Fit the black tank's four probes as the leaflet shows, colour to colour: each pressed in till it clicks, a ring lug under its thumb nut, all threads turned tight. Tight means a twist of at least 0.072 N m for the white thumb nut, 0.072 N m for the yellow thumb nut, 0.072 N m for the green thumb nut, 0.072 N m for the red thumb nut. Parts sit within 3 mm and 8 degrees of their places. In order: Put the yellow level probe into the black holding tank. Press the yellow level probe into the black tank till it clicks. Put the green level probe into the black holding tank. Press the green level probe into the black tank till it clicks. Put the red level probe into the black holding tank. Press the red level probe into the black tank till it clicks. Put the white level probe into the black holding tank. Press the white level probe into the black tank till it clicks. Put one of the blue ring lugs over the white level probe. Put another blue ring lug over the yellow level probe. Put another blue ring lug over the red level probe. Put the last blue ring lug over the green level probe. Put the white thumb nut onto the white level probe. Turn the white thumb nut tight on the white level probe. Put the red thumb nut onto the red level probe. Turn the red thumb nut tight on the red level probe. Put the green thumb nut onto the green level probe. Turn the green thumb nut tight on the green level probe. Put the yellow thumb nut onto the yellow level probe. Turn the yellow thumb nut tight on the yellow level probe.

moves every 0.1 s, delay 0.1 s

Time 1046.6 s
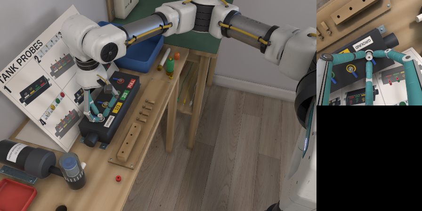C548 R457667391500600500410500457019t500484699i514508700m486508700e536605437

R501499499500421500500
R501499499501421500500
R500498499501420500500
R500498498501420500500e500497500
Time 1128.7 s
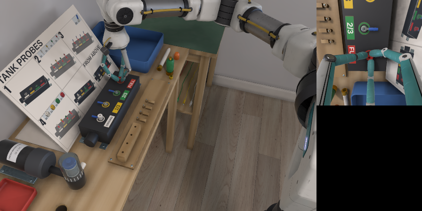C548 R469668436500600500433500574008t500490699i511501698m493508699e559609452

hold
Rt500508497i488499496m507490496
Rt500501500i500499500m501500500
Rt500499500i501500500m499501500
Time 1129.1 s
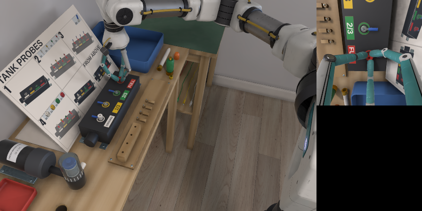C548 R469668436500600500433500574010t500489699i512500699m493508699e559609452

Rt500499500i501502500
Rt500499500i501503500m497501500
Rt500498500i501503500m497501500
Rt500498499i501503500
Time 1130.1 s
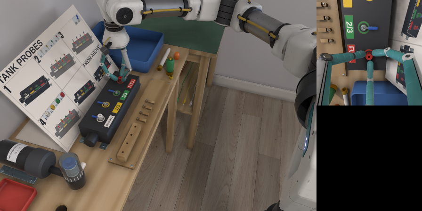C548 R469668436500600500429499571018t500484699i514506699m487509699e559608452

R500498497500443500500m499499501
R500499498500439500500i500501500
R500499498500438500500
R501499498500448500500e500497500
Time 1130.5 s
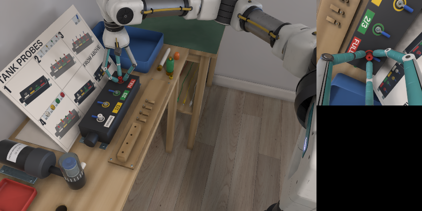C548 R469667436499600500401499517019t500484700i514508699m486508700e559608452

R501499498501467500500
hold
hold
hold
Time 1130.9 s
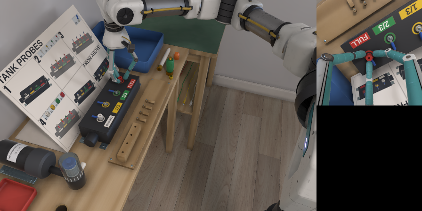C548 R469668436499600500402499479019t500484700i514508699m486508700e559607452

hold
Rt500503500i498499501m504498500
Rt500505500i496498501m505497500
Rt500505500i496498500m505497499
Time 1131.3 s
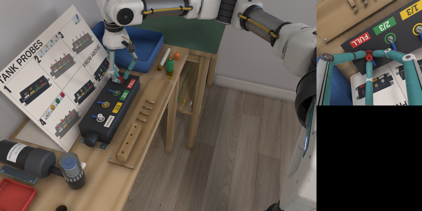C548 R469668436499600500402499479014t500487700i513507700m489507700e559607452

Rt500505500i494497500m502499500
Rt500501499i498499499m502499499
Rt500507497i491495496m510494496
Rt500512495i485492493m517490493
Ri485491494
R500498499500501500500t500512496
R500498500500509499500
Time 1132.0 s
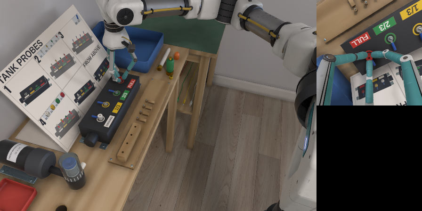C548 R469668436499600500402500479009t500489699i510505699m490506700e559607452

R499498501500519499500i485493494
R499498501500527500500m515490493
R500498500500530500500
R500498500500531501500t500514495i482492492m514488493
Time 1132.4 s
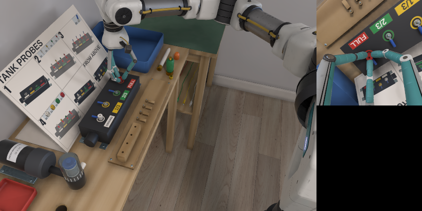C548 R469668436500600500400500499009t500489699i511505700m493507699e559607452

R500498499500531500500t500516494i479492491m515486492
R501498499500531500500t500517493i476492490m515484491
R501498499500531500500t500517494i475493490m514483492e500500500
R501498499500531500500i475494490m514482492
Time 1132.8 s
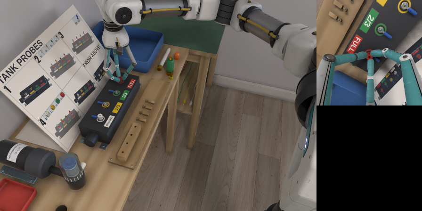C548 R469668436500600500406500534009t500489699i512502699m494507699e559608452

R500498498500531501500i474495490m513483492
R500498498500531500500i473497490
R500498498500530500500i472498490m512482492
R500498499500522500500
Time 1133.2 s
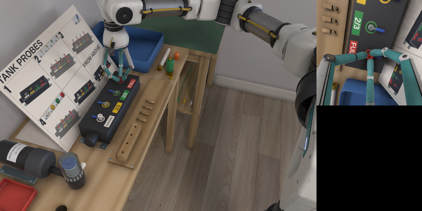C548 R469668436500600500423500564008t500489699i512500699m494507699e559608452

Ri474501491m513479492
R501498500t501516494i474502491m512477491
Rt501516494i473503491
Rt501516494i473504491m512476491
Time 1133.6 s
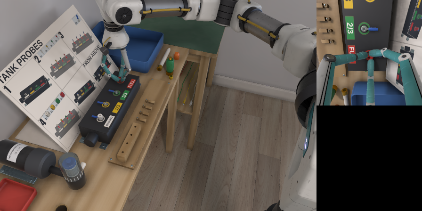C548 R469668436500600499433500574008t500490699i511500699m494508699e559609452

hold
Rt500508497i488499496m507490496
Rt500500501i500499500m501500500
Rt500499500i501501500m499500500
Rt500499500i501502500m498500500
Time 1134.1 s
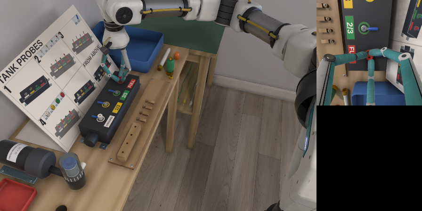C548 R469667436500600500433500574012t500488700i513498699m494509699e559609452

Rt500499499i500503500m497500500
Rt500498500i501503500m497501500
Rt500497500i501503500m497502500
Ri501503500
Rt500500499
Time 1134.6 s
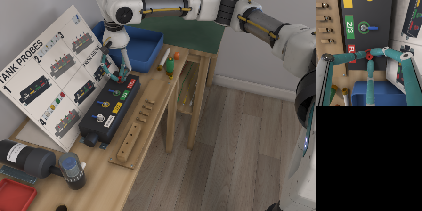C548 R469667436500600500433500574017t500485699i515502699m490510699e559609452

Rt500501500m498500500
R500499498501490500500t500500501i500503500m498499500
R500498497501471500500t500499501i499504500m497498500e499497500
R500498496501453500500t500499500
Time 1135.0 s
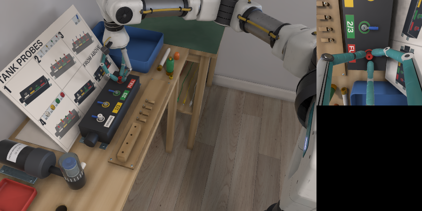C548 R469668436500600500426500567019t500484700i515506699m487510699e559608452

R500498497500443500500i499502500
R501499498500439500500
R501499499500438500500i500501500e500497501
R501499499500448500500
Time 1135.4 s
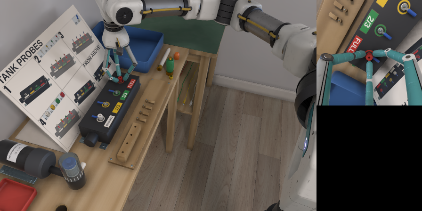C548 R469667436500600500400500508019t500484699i514508699m486509699e559608452

R501499499500467500500
hold
hold
hold
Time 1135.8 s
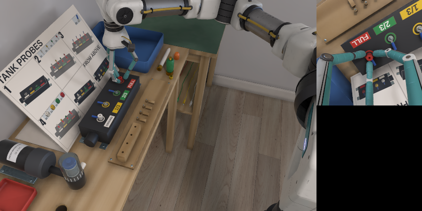C548 R469668436500600500402500479020t500484699i514508699m486509699e559607452

hold
Rt500503500i497499500m502498500
Rt500505500i496498500m503497500
Ri496498500m504497500
Rt500505500i496498500m504498500
Rt500501500i499499500m501500500
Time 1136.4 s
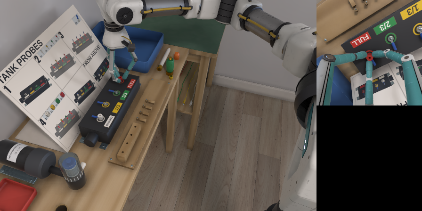C548 R469668436500600500402500479011t500489699i511506700m490506699e559607452

Rt500506498i491495497m508496497
R500499498t500512495i484491493m515491493
Rt500516493i478488490m521488490
R500498499500501500500m520488491
R499498499500510500500
R498498500500519500500i480491491
R499498500500527500500i479491491m519487491
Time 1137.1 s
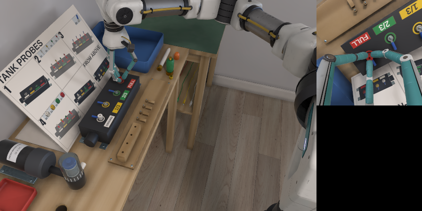C548 R469668436500600500401500487009t500490698i511504699m491506699e559607452

R499498500501530500500
R500498499501531500500i477493491m516486492
R500498499501531500500
R500498499500531500500i477494491m513485493
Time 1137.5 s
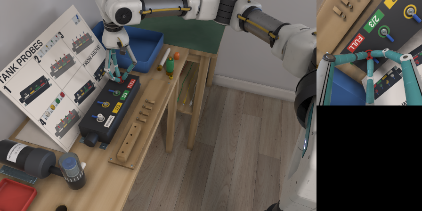C548 R469668436500600500402500521009t500489699i512503699m493507698e558608452

R500498499500531501500e501499500
R500498499500531501500i475496491
R500498498500531501500
R500498498500532500500i473499490m511485493
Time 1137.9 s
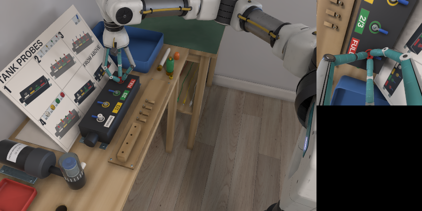C548 R469668436500600500415500553009t500489699i513501699m494506698e559608452

R500498498500530500500
R500498499500522500500i474501491m511482492
hold
Ri475504492m512479491
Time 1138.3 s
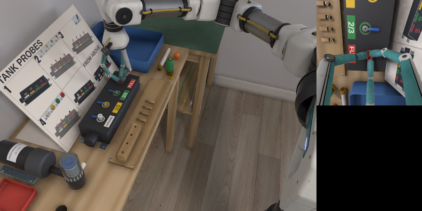C548 R469668436500600500432500573008t500490698i511500698m493508699e559608452

Ri475505492m512478491
Rt501515495m511477491
hold
Rt500508497i489500496m507490496
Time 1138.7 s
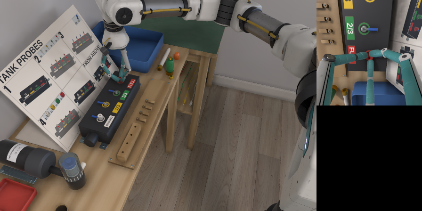C548 R469668436500600500433500574008t500490698i510500698m492508699e559608452

Rt500500499i500499500m501500500
Rt500499500i501501500m499500500
Rt500499500i501502500m498500500
Rt500499500i500503500m497501500
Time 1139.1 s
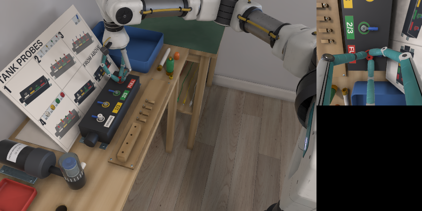C548 R469668436500600500433500574012t500487699i514499699m492509699e559608452

Rt500498500i501503500m497501500
Rt500497500i502504500m496502500
Rt500497500
Rt500499500
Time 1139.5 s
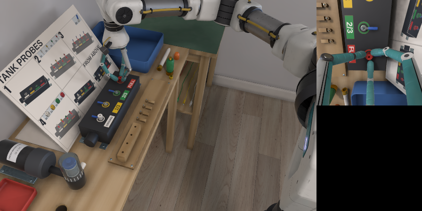C548 R469667436500600500433500574019t500484699i515503699m488510699e559608452

Rt500499500i501503500m498500500
R501496498500503500500t500499501i500504501m497499501
R501490497500509500500t500498501i500504501
R500485497500519500500
R500482497500531500500i500501500
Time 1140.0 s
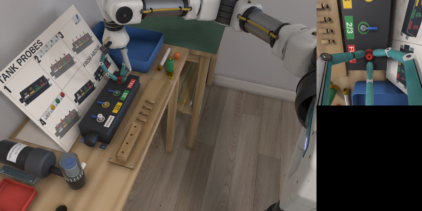C548 R469666436500600500437500578023t500482700i516508700m485510700e559608452

R500484498500537500500i500501500e497493500
R500486498500535500500
R501489499501527500500
hold
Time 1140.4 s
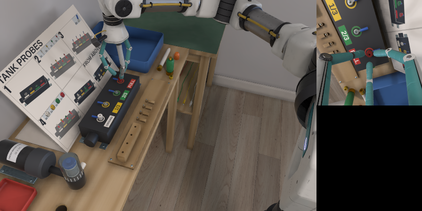C548 R469661436500600500470500595023t500482700i516509700m485510700e558606452

hold
R500498498500502500500
hold
hold
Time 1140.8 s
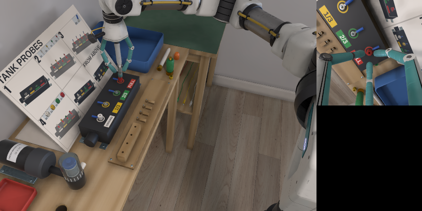C548 R469660436500600500479500598023t500482700i516509700m485510700e558605452

R502500501500489500500m500499500
R504501504500476500500
R507502508500461500500
R508503511500450500500
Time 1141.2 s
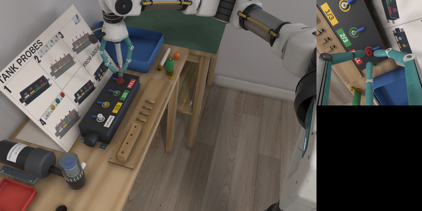C548 R469661437500600500465500594023t500482700i516509700m484509700e559606452

R509503512500443500500e511499505
R509504513500439500500
R509504513500437500500
R510504513500436500500
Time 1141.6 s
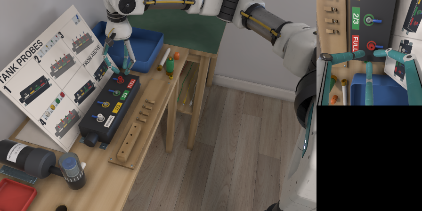C548 R472662441500600500417500555023t500482700i516509700m484509700e563606454

R509504514500436500500
R509504513500437500500e510500504
R508504512501440500500e510498504
R508505511501446500500
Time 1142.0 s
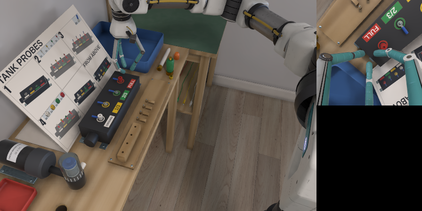C548 R475664446500600499401500487023t500482700i516509700m484509700e566606455

R507508510500460500500
R507512509500475500500
R505510506500488500500
hold
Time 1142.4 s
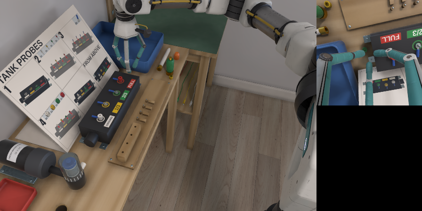C548 R477667449500600500415500447023t500482700i516509700m484509700e569607456

hold
hold
hold
Rt500498500i479488492m498501500
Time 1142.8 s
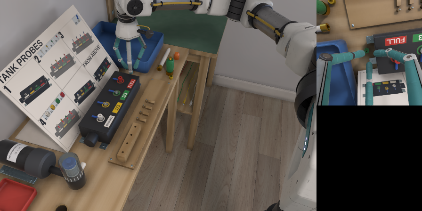C548 R478668450500600500417500445023t500482700i516509700m484509700e569607456

hold
Ri480488491
Ri481489489
Ri482490488
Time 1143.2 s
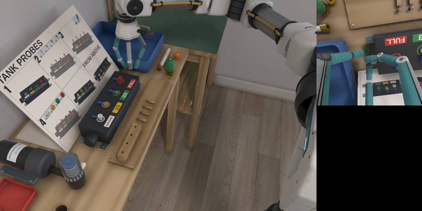C548 R478668450500600500417500445021t500480700i491494689m483510700e569607456

Ri482490487
Ri484491486
Ri489493488
Ri492496490
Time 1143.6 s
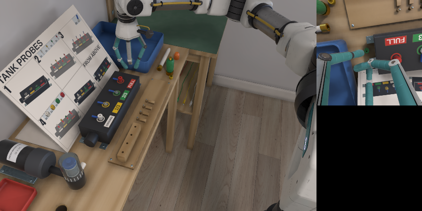C548 R478668450500600500417500445037t500480700i469482672m483510700e569607456

Ri496498492
Ri497498492
Ri498498492
Ri498499492
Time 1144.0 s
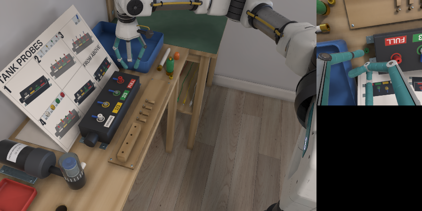C548 R478668450500600500417500445041t500480700i465479661m483510700e569607456

Ri498499492
R500506499i499500498
R500519500i499500498
R500531500i499500498
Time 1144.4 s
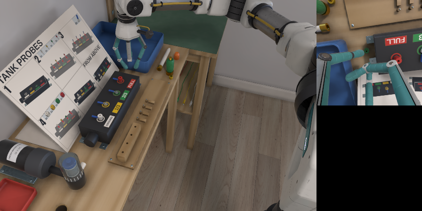C548 R477670450500600500417500445042t500480700i463479655m483510700e569608456

R500535499i500500498
R501531499i500500498
R501525498i500500498
R501517499
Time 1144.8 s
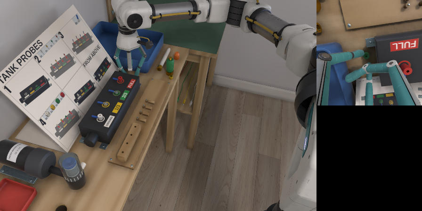C548 R477681450500600500417500445043t500480700i462479652m483510700e569612456

Ri500499498
Ri500499498
Ri500500498
Ri499500498
Ri499500498
